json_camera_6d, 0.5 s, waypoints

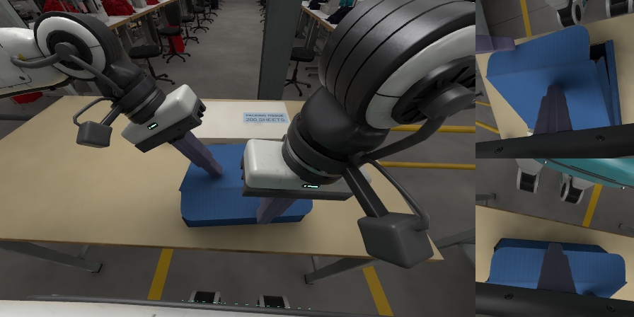R 47 102 300, -17 62 77, -98 -8 -16, 0. L -48 24 358, 50 59 63, -87 31 40, 0. Base. Head 3 49. Camera 1258, 0 -66 -75
{"right": {"position": [0.047, 0.102, 0.300], "rotation": [0.038, 0.783, -0.621, -0.984, -0.078, -0.159], "gripper": 0.000}, "left": {"position": [-0.048, 0.024, 0.358], "rotation": [-0.039, 0.745, -0.666, -0.865, 0.308, 0.396], "gripper": 0.000}, "base": [0.000, 0.000, 0.000], "head": [0.050, 0.850]}

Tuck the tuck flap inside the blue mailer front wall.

{"right": {"position": [0.035, 0.103, 0.307], "rotation": [0.038, 0.783, -0.621, -0.984, -0.079, -0.160], "gripper": 0.000}, "left": {"position": [-0.048, 0.024, 0.358], "rotation": [-0.039, 0.745, -0.665, -0.865, 0.308, 0.396], "gripper": 0.000}, "base": [0.000, 0.000, 0.000], "head": [0.052, 0.850]}
